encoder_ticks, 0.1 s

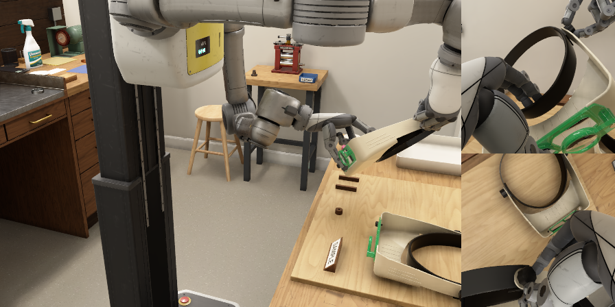R joints 85 38 -76 90 106 -84 138, 626 -3 1143, -36 67 -64, 11 -66 -75, 4, tips 16 36 134, 17 65 135, 7 47 71, -11 44 63. L joints 2 9 -57 115 -56 -76 101, 501 19 1024, 63 -29 -72, -72 -58 -39, 66, tips 12 -9 134, 25 -90 135, 7 -92 135, -11 -47 60. Torso joints 884. Base. Camera 571 -1009 1466, -33 85 -40, 93 36 0
3011,2482,1188,3069,3259,1095,3615,4,16,36,134,17,65,135,7,47,71,-11,44,63,2076,2153,1404,3358,1414,1183,3201,66,12,-9,134,25,-90,135,7,-92,135,-11,-47,60,884,0,0,2048

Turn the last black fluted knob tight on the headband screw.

3022,2403,1196,2850,3452,944,3773,0,17,47,130,19,54,131,7,48,68,-11,45,61,2075,2156,1402,3358,1410,1186,3203,52,16,-56,123,23,-64,130,6,-69,130,-11,-47,60,884,0,0,2048
